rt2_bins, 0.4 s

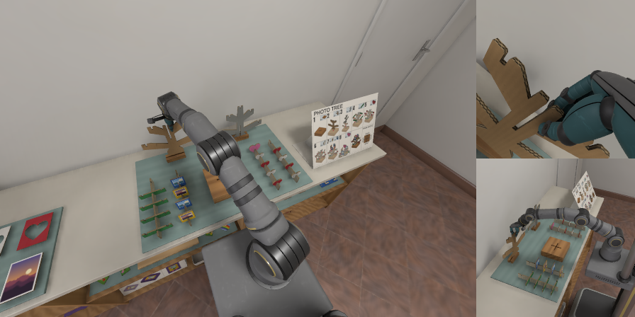R 688 169 217, 0 9 -100, 100 1 0, 2, tips 13 32 105, 18 47 105, 3 46 106. Base. Head -23 51. Camera 11 130 745, 58 -25 -78, -39 -92 0

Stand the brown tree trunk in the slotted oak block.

0 85 76 146 128 128 128 255 128 128 128 128 128 128 128 128 128 128 128 128 128 128
